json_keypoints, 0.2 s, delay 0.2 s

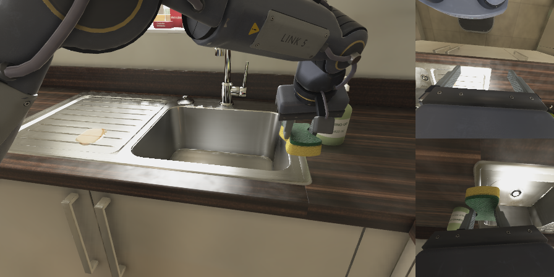R 515 -637 998, 51 -1 -86, -12 99 -9, 42. L 339 131 1191, 0 0 -100, 0 100 0, 110. Camera 2 -543 1232, 87 17 -46, 19 -98 0
{"right": {"points": [453.7, -635.6, 1101.6, 518.9, -667.9, 1001.3, 511.2, -606.5, 995.7]}, "left": {"points": [339.1, 131.3, 1310.9, 338.8, 196.4, 1191.0, 338.8, 66.4, 1190.8]}}

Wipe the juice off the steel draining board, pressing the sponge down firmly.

{"right": {"points": [461.7, -535.1, 1100.7, 525.5, -566.3, 999.3, 519.6, -506.0, 995.2]}, "left": {"points": [339.1, 131.0, 1310.9, 339.0, 196.0, 1191.0, 338.9, 66.0, 1190.9]}}
